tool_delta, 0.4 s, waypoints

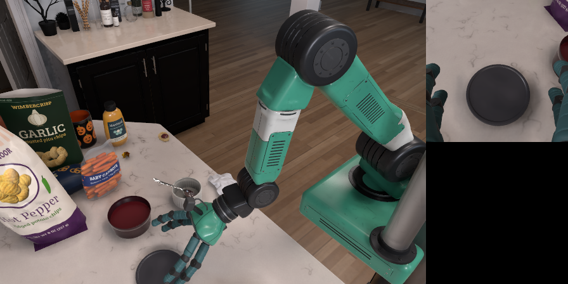R -105 625 413, -79 56 -26, -31 0 95, 126, tips 18 -74 147, 18 74 147, -18 74 146, -18 -73 147. Camera 710, 0 61 79, 100 0 0

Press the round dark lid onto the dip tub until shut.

R497501505500500500500t500501500i500500500m500500500r500500500
